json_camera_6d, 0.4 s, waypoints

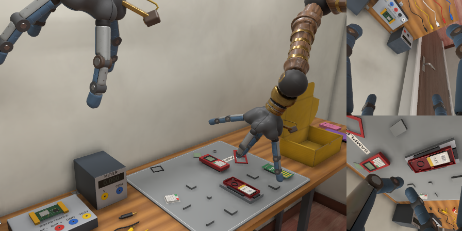R 231 124 1078, -43 77 46, -56 17 -81, 11, tips 0 -15 178, 143 0 160, 0 16 178, -145 0 158. L -199 -98 575, -48 77 42, 64 64 -43, 195, tips 0 110 179, 110 0 179, 0 -110 179, -110 0 179. Camera 606, 1 -94 -34
{"right": {"position": [0.231, 0.124, 1.078], "rotation": [0.708, 0.608, -0.360, -0.561, 0.174, -0.809], "gripper": 0.011, "thumb": [0.000, -0.015, 0.178], "index": [0.143, 0.000, 0.160], "middle": [0.000, 0.016, 0.178], "ring": [-0.145, 0.000, 0.158]}, "left": {"position": [-0.199, -0.098, 0.575], "rotation": [0.601, -0.056, 0.797, 0.637, 0.637, -0.435], "gripper": 0.195, "thumb": [0.000, 0.110, 0.179], "index": [0.110, 0.000, 0.179], "middle": [0.000, -0.110, 0.179], "ring": [-0.110, 0.000, 0.179]}}

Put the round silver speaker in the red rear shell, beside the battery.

{"right": {"position": [0.203, 0.075, 1.187], "rotation": [0.862, 0.508, 0.003, -0.274, 0.471, -0.839], "gripper": 0.005, "thumb": [0.000, -0.014, 0.178], "index": [0.145, 0.000, 0.158], "middle": [0.000, 0.014, 0.178], "ring": [-0.145, 0.000, 0.159]}, "left": {"position": [-0.201, -0.097, 0.575], "rotation": [0.601, -0.058, 0.797, 0.637, 0.637, -0.434], "gripper": 0.195, "thumb": [0.000, 0.110, 0.179], "index": [0.110, 0.000, 0.179], "middle": [0.000, -0.110, 0.179], "ring": [-0.110, 0.000, 0.179]}}
